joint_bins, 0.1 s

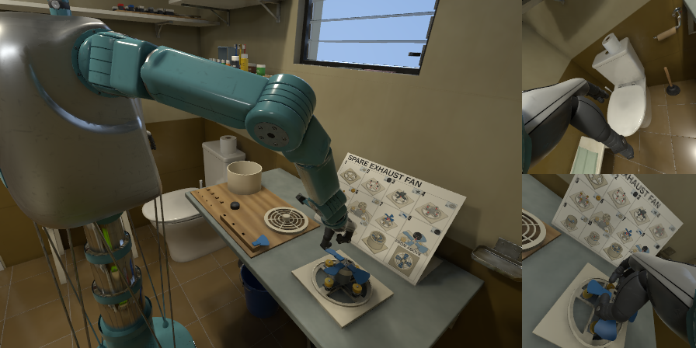R joints 75 69 -129 75 29 -8 94, 418 -537 120, -1 11 -99, 94 -34 -4, 15, tips 18 26 106, 17 68 108, 7 44 71. L joints 16 78 -56 111 16 -48 90, 366 446 157, 0 0 -100, -91 -42 0, 96, tips 15 12 123, 21 -106 124, 4 -106 125. Torso joints 508. Base. Camera -194 -767 627, 69 59 -42, 66 -75 4

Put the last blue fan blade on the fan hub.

124 125 135 151 117 86 162 39 128 128 128 128 128 128 128 128 128 128 128 128 127 128 128 127 255 128 128 128 128 128 128 128 128 128 128 128 128 128
